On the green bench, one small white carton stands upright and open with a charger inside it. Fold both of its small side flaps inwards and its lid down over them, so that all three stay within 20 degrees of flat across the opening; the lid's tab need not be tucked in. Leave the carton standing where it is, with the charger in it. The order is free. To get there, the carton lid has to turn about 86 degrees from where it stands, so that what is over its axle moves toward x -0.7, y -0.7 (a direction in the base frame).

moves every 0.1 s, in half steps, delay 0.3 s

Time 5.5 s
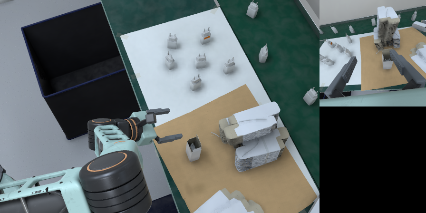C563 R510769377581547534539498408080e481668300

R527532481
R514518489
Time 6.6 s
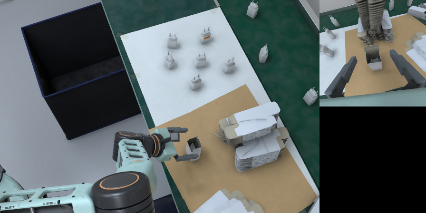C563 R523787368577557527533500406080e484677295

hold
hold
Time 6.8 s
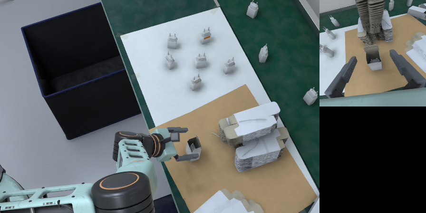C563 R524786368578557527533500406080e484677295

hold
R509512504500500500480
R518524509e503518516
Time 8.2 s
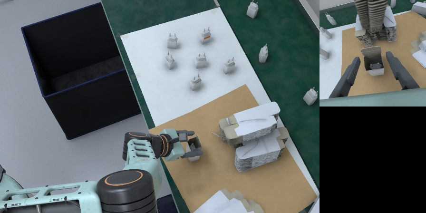C563 R529794371577557527533500406060e485684298

hold
hold
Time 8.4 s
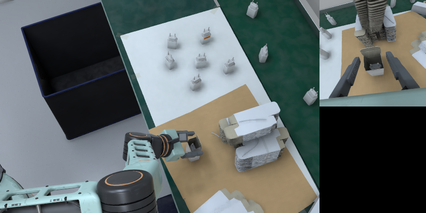C563 R530794370577557527533500406060e485684298

R498498500
hold
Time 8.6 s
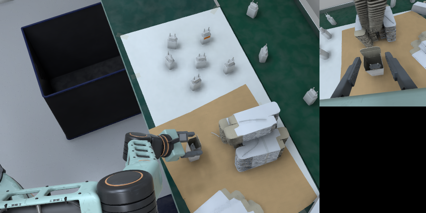C563 R530794370577557527533500406047e485684298

R500500500
R506504499
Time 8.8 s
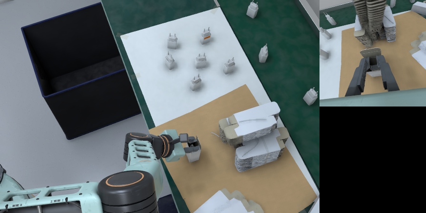C563 R530794370577557527533500406025e485684298

R508508500500500500490
R508508500500500500490
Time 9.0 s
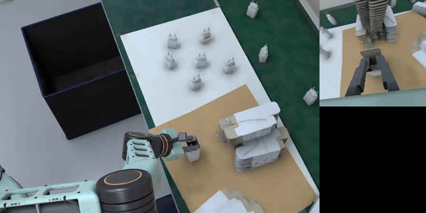C563 R529794371577557528534500406025e485684298

R504506499500500500487
hold
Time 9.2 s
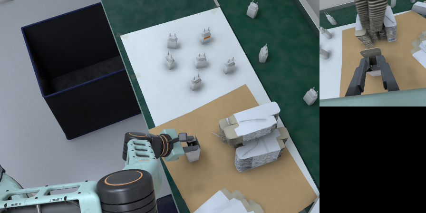C563 R529794371577557527533500406025e485684298

R496500503
hold
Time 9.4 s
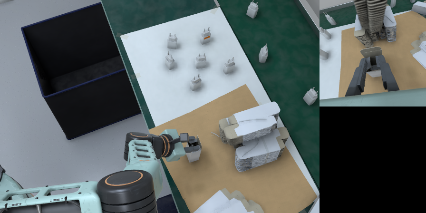C563 R531795371577557527533500406025e485684298

R496500503
R498504500
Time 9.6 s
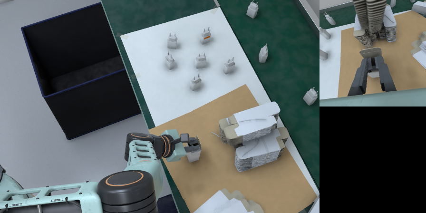C563 R531795371577557527533500406020e485685298

R498508500
R500508500
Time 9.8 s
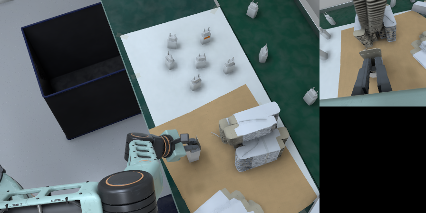C563 R531795371577557527533500406012e485685298

R500506500
hold
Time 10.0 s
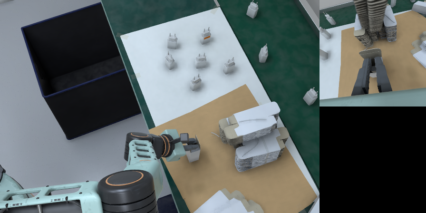C563 R530795371577557527533500406012e485685298

hold
hold
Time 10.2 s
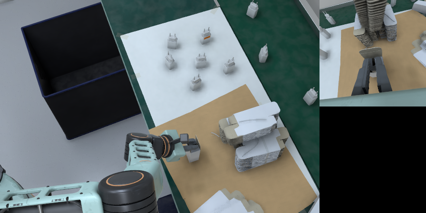C563 R530796371577557527533500406012e485686298

hold
hold
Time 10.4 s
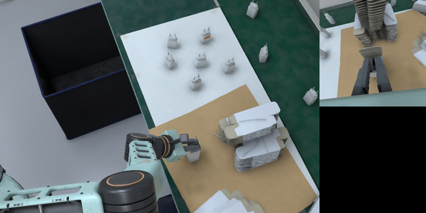C563 R530796371577557527533500406012e485686298

hold
hold
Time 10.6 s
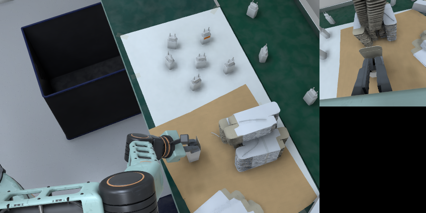C563 R530796371577557527533500406012e485686298

hold
R499500504
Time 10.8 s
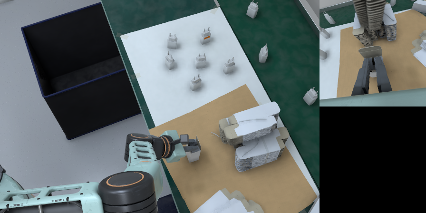C563 R531796370577557527533500406012e485686298

hold
R498500502
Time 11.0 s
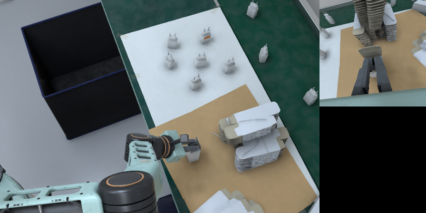C563 R530796371577557527533500406012e485686298

hold
hold
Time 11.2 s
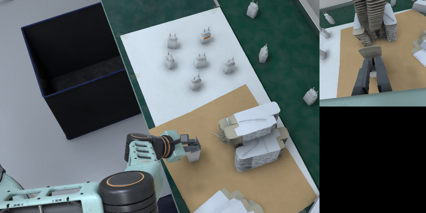C563 R531796371577557527533500406012e485686298

R496488499500498500500
R492474500
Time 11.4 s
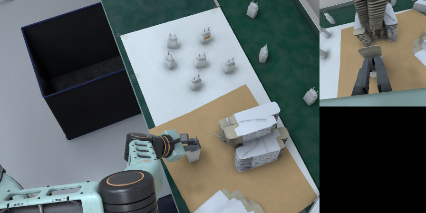C563 R530796371577557527533500406012e485686298

R491454498500496500500
R491440498
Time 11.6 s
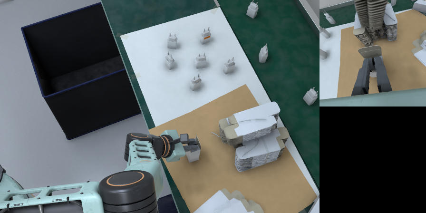C563 R530796371577557527533500406012e485686298

R500434500
R507436505
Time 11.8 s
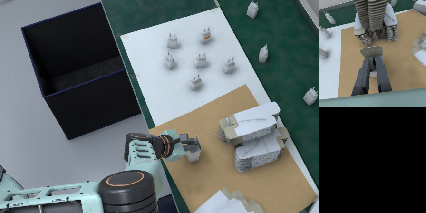C563 R530796371577557528534500406012e485685298

R524452510
R538474515e494476511
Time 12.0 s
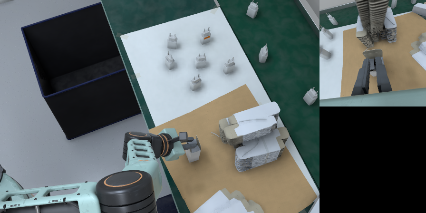C563 R529792371577557528535500406012e484681296

R546500518
R547518520
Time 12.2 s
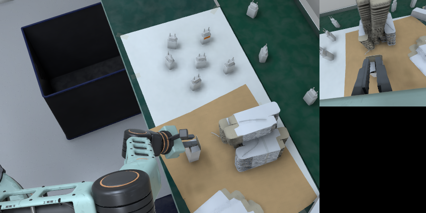C563 R530785371577557529535500406012e484677296

R533530514
R520532506
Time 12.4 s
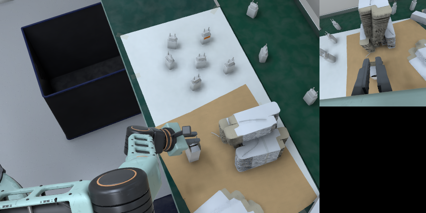C563 R532782371577557529535500406012e483674296

R501526496
R486514492
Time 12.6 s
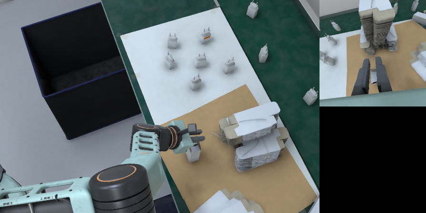C563 R536783374577557529535500406012e483675298

R475508488502500498500
R473506489503500493500
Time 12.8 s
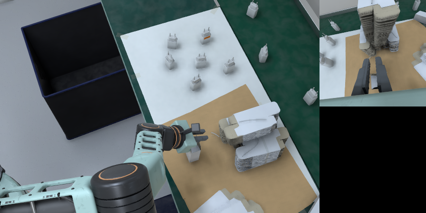C563 R538786374577557529535500406012e484678299

R472506491504500489500
R472508493504500487500
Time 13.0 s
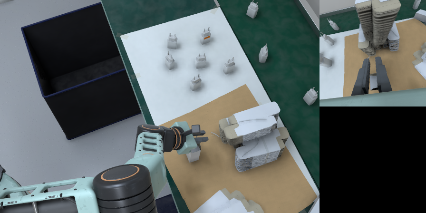C563 R538788374577557529535500406012e484679299

R474512493504500487500
R474516493504500489500
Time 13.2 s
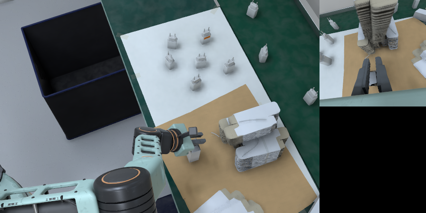C563 R536788373577556529535500406012e484680297

R478518494504500491500
R480520494503500493500
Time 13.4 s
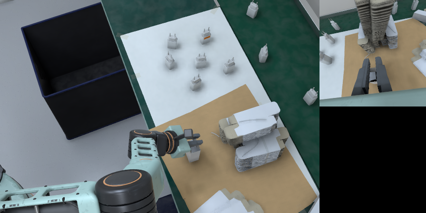C563 R534789372579553530535500406012e485682297

R489522496
R493522497
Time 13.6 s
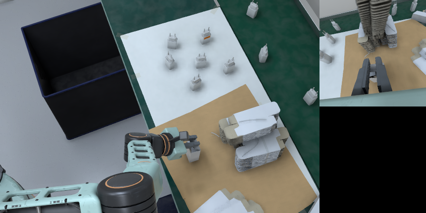C563 R532790372581550530535500406012e485685297

R500520500
R502516500
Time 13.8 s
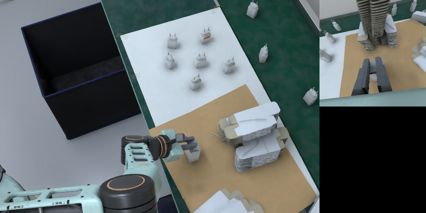C563 R530791371582548531535500406012e485687296

R502508502
hold
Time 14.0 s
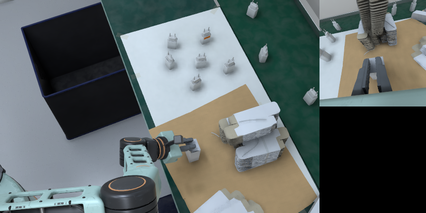C563 R529794371582547531535500406012e485689296

hold
hold
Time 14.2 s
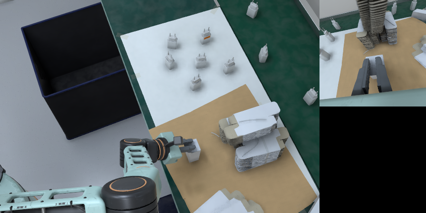C563 R529795371583547531535500406012e486691297

hold
hold
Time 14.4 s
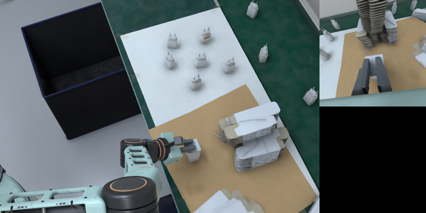C563 R530796371583547531535500406012e486691297

hold
R498490498
